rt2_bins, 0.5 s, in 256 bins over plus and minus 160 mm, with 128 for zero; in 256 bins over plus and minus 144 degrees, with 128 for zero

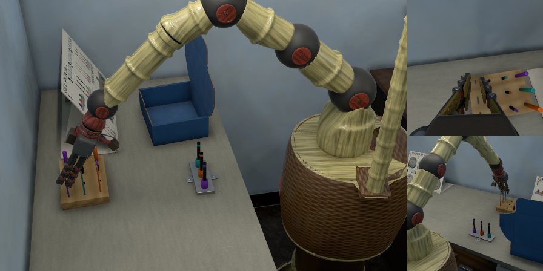R 837 132 110, 47 7 -88, 16 -99 0, 22. Base. Camera 367 1310 1193, 5 -79 -61, -100 -6 0

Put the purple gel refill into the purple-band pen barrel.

0 127 128 128 128 128 128 255 128 128 128
